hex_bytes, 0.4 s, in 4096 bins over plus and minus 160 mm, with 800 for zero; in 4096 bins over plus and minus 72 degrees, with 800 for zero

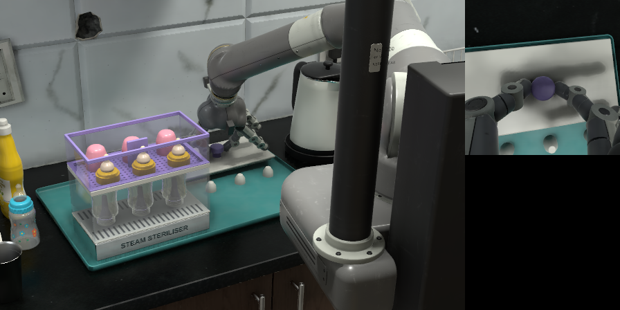R -31 816 1699, -9 90 43, 94 -7 34, 28, tips 0 -27 176, 30 116 164, 0 25 179, -30 113 167. Base. Camera 874, 0 44 90, 100 -1 0

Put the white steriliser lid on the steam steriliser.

9A080D417800800800E908008008008007828538008008008007D881A800800800
